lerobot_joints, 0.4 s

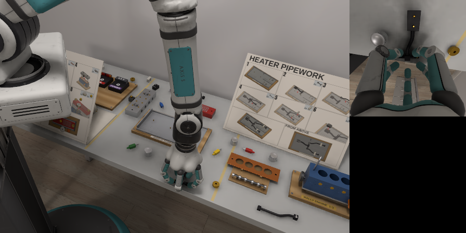R joints 22 52 118 0 10 64, 442 -156 26, 0 0 -100, 7 -100 0, 44, tips 0 -30 147, 28 -9 147, 18 24 147, -18 24 147, -29 -9 147. Torso joints 815. Base. Camera 208 -659 733, 28 72 -64, 95 -32 6
{"j1.pos": 22.3, "j2.pos": 51.9, "j3.pos": 118.0, "j4.pos": -0.2, "j5.pos": 10.1, "j6.pos": 63.8, "grip.pos": 28, "thumb_x.pos": 0.0, "thumb_y.pos": -30.1, "thumb_z.pos": 146.7, "index_x.pos": 28.4, "index_y.pos": -9.4, "index_z.pos": 146.7, "middle_x.pos": 17.7, "middle_y.pos": 24.4, "middle_z.pos": 146.8, "ring_x.pos": -17.7, "ring_y.pos": 24.4, "ring_z.pos": 146.8, "little_x.pos": -28.7, "little_y.pos": -9.4, "little_z.pos": 147.1, "t1.pos": 814.9, "forward.pos": 0.0, "left.pos": 0.0, "turn_left.pos": 0.0}

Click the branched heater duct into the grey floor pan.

{"j1.pos": 22.5, "j2.pos": 53.7, "j3.pos": 117.2, "j4.pos": 0.0, "j5.pos": 9.0, "j6.pos": 64.0, "grip.pos": 28, "thumb_x.pos": 0.0, "thumb_y.pos": -30.5, "thumb_z.pos": 147.2, "index_x.pos": 28.0, "index_y.pos": -9.7, "index_z.pos": 146.8, "middle_x.pos": 17.8, "middle_y.pos": 24.7, "middle_z.pos": 146.9, "ring_x.pos": -17.8, "ring_y.pos": 24.7, "ring_z.pos": 146.9, "little_x.pos": -28.3, "little_y.pos": -9.3, "little_z.pos": 147.0, "t1.pos": 814.8, "forward.pos": -0.1, "left.pos": 0.0, "turn_left.pos": 0.0}
